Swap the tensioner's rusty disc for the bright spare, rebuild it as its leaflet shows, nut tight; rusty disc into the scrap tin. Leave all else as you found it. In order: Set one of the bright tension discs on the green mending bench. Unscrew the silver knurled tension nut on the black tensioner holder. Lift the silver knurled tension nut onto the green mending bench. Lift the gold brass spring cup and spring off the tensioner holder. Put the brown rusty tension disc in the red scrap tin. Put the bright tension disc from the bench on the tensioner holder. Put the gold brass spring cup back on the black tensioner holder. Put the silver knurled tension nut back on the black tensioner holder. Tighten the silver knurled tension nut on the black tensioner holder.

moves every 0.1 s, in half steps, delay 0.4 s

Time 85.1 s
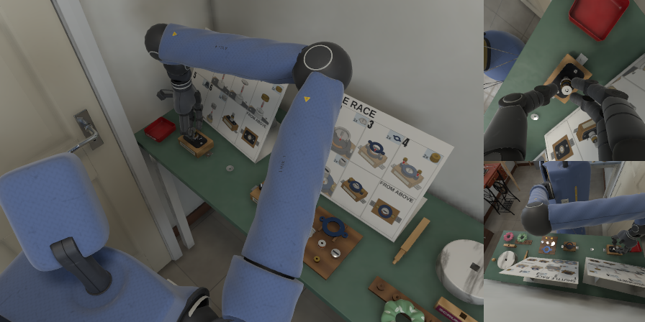C550 R446714468500600500517500598022t500477676i515522678m485521678e533617405

R498496499500490500500t500504500m500496500e503508503
R498500499500482500500t500504500i500499500m500496500e507512504
R498500499500472500500i500501500m500495500
R501498498500448500500t500501500i500499500m500499500
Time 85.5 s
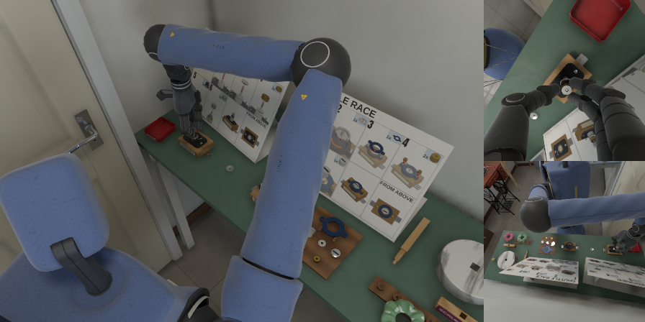C550 R446714468500600500515500599013t500481676i515517678m485517678e532613403

R500498500500420500500t500503498i500495498m500498498
R500498500500404500500t500504498i500494498e489474488
R500498500501402498500t500505497i500494498m500497498
R500496500501402498500t500506498m500496499
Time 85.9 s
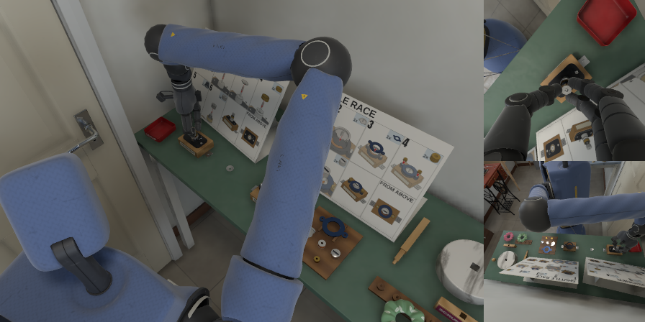C550 R446714469500600500501500600007t500485677i515516678m485513678e532613403

R499498502500402500500e485472487
R499498502500400500500
R497496501500402500500
R497498501500400500500e478472489
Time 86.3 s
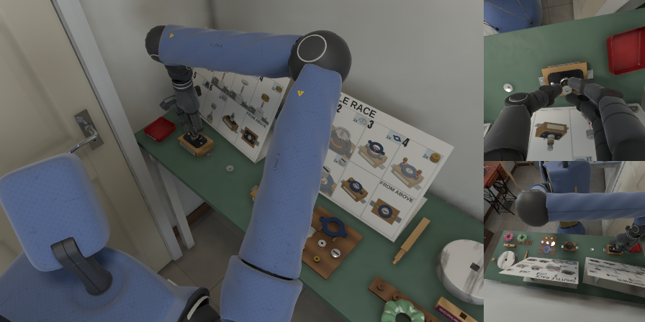C550 R447714469500600500438500579006t500485676i515515678m485513677e530607400

R497498501501400498500
R496498501501402498500
R496498501500402500500e473470485
R496498501500400500500
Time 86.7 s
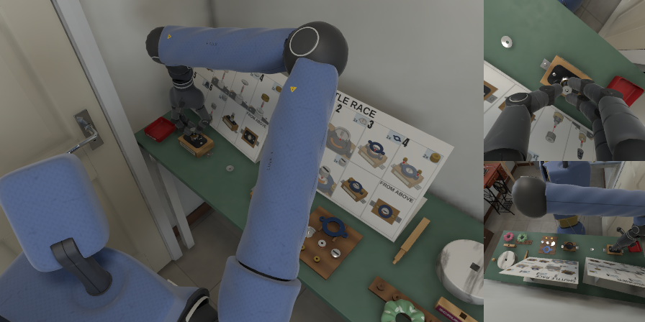C550 R447714469500600500401500517006t500485676i515515678m485513678e527601397

R496498501500398500500
R496498501500398500500e468470483
R494498500500398500500
R494498498501398498500
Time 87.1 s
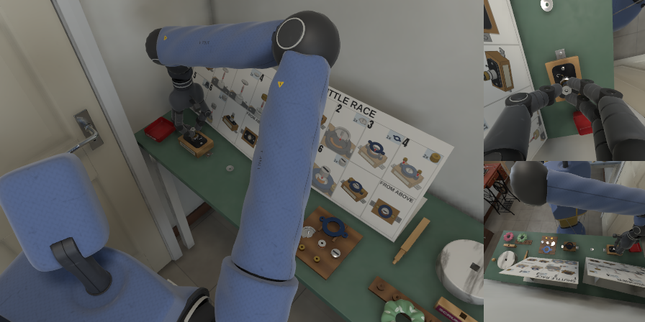C550 R447714470500600500417500444005t500485676i515514677m485512678e521593393

R494498498500396500500e462470481
R494498498500396500500
R495498496500396500500
R495500496500394500500
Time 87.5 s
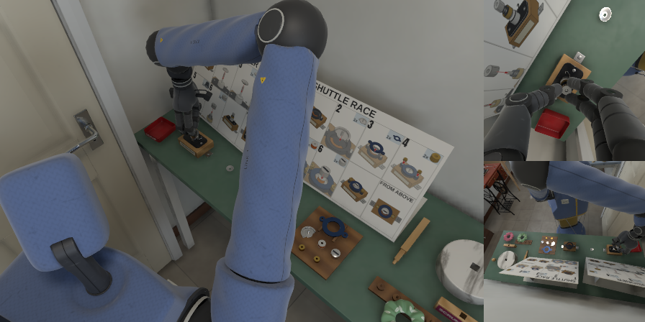C550 R446714470500600500480500402005t500485676i515514677m485512678e514586389

R496498494500392500500e457472476
R497498495500392500500
R497498495500392500500
R497498495500394500500e454478479
